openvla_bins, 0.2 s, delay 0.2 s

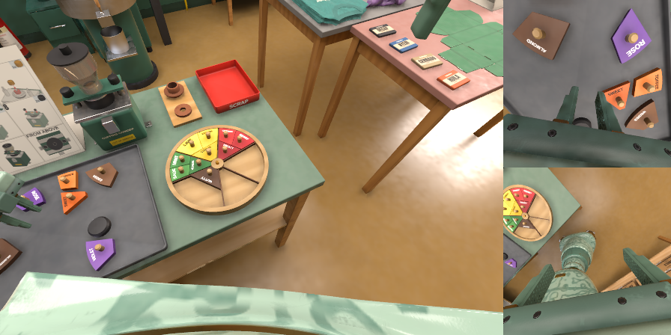R 220 -131 213, 0 53 85, 100 6 -4, 110. L -516 113 542, 2 51 86, 16 -85 50, 28. Base. Camera 1397, 0 -53 -85

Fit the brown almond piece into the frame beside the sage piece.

128 128 128 128 128 128 255 108 146 117 128 120 115 66 128 128 128
